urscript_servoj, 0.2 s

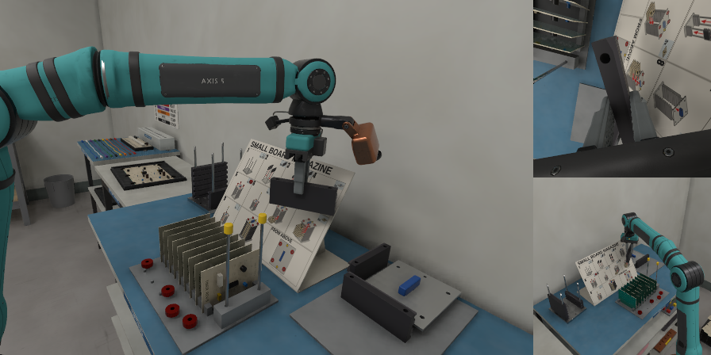R joints 32 10 79 0 92 40, 651 -367 234, 0 -1 -100, 95 32 -1, 20. Base. Camera 120 -718 463, 72 61 -32, 66 -75 4
servoj([0.5541, 0.1686, 1.3709, -0.0071, 1.5977, 0.6935])
rq_move(210)
set_base([0.000, 0.000, 0.0000])

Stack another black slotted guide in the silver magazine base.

servoj([0.4595, 0.1404, 1.3409, 0.0048, 1.6605, 0.6054])
rq_move(233)
set_base([0.000, 0.000, 0.0001])
